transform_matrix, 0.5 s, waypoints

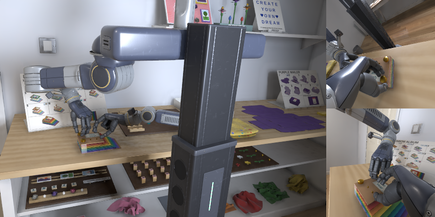R 418 132 70, 7 67 -74, 82 38 43, 29, tips 16 25 124, 23 69 125, 6 69 125, -10 40 66, -22 39 60. L 473 200 67, 0 0 -100, 91 41 0, 26, tips 16 -26 124, 24 -68 125, 7 -68 126, -10 -42 57, -21 -41 52. Base. Camera -657 515 556, 79 -53 -30, -54 -84 6
right matrix: -0.575 0.815 0.073 0.418 0.631 0.385 0.674 0.132 0.521 0.433 -0.735 0.070; gripper: 0.029; thumb: 0.016 0.025 0.124; index: 0.023 0.069 0.125; middle: 0.006 0.069 0.125; ring: -0.010 0.040 0.066; little: -0.022 0.039 0.060
left matrix: -0.414 0.910 0.001 0.473 0.910 0.414 0.003 0.200 0.002 0.002 -1.000 0.067; gripper: 0.026; thumb: 0.016 -0.026 0.124; index: 0.024 -0.068 0.125; middle: 0.007 -0.068 0.126; ring: -0.010 -0.042 0.057; little: -0.021 -0.041 0.052
base: 0.000 0.000 0.000

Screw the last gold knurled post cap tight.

right matrix: -0.576 0.814 0.072 0.418 0.636 0.390 0.666 0.133 0.514 0.430 -0.742 0.063; gripper: 0.042; thumb: 0.008 0.012 0.125; middle: 0.006 0.070 0.125; little: -0.021 0.039 0.060
left matrix: -0.999 0.053 -0.001 0.472 0.053 0.999 0.003 0.201 0.002 0.003 -1.000 0.075; gripper: 0.029; thumb: 0.016 -0.024 0.124; index: 0.024 -0.069 0.126; middle: 0.007 -0.069 0.126; ring: -0.010 -0.041 0.063; little: -0.021 -0.039 0.058
